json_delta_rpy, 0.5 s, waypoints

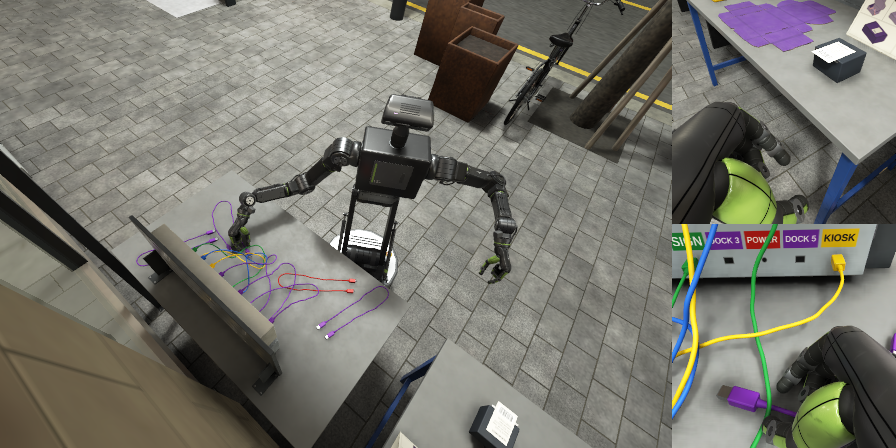R 368 -607 16, 44 41 -80, 68 -73 0, 13, tips 14 27 124, 15 66 126, 7 43 74, -9 40 66, -22 39 60. L 397 459 180, 40 -44 -80, -74 -67 0, 18, tips 15 -24 124, 15 -70 125, 7 -43 74, -10 -41 66, -21 -39 59. Base. Camera 1047 -156 1310, -57 -3 -82, -16 98 8

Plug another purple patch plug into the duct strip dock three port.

{"right": {"position": {"x": -0.1, "y": -0.1, "z": 38.7}, "rotation": {"roll": -0.1, "pitch": 0.0, "yaw": 0.0}, "grip": 0.19, "thumb": {"thumb_x": 1.0, "thumb_y": -4.0, "thumb_z": 1.0}, "index": {"index_x": 0.0, "index_y": 3.0, "index_z": 0.0}, "middle": {"middle_x": -0.2, "middle_y": 0.1, "middle_z": -0.6}, "ring": {"ring_x": -0.1, "ring_y": 0.2, "ring_z": -0.6}, "little": {"little_x": 0.6, "little_y": -0.1, "little_z": -0.7}}, "left": {"position": {"x": 0.2, "y": -0.1, "z": 0.0}, "grip": 0.18, "thumb": {"thumb_x": 0.1, "thumb_y": 0.0, "thumb_z": 0.0}, "index": {"index_x": -0.1, "index_y": -0.1, "index_z": 0.0}, "middle": {"middle_x": 0.0, "middle_y": 0.0, "middle_z": 0.1}, "ring": {"ring_x": 0.0, "ring_y": 0.0, "ring_z": 0.1}, "little": {"little_x": -0.6, "little_y": 0.0, "little_z": 0.1}}, "base": {"forward": -0.1, "left": 0.1, "turn_left": 0.0}}
